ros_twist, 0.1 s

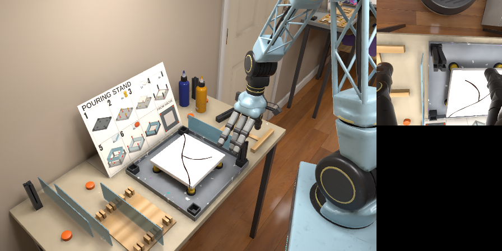R 363 -277 155, 3 10 -99, 32 94 10, 152, tips 0 -91 176, 30 121 160, 0 90 178, -30 124 158. Base. Camera 251 622 897, 27 -73 -62, -94 -35 0

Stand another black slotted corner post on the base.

twist: {linear: {x: 0.000, y: 0.000, z: 0.060}, angular: {x: 0.00, y: 0.00, z: 0.00}}
gripper: {position: 0.152}
thumb: {thumb_x: 0.000, thumb_y: 0.041, thumb_z: 0.001}
index: {index_x: 0.000, index_y: 0.000, index_z: 0.000}
middle: {middle_x: 0.000, middle_y: -0.037, middle_z: -0.002}
ring: {ring_x: 0.000, ring_y: 0.000, ring_z: 0.000}
cmd_vel: {linear: {x: 0.000, y: 0.000}, angular: {z: 0.00}}
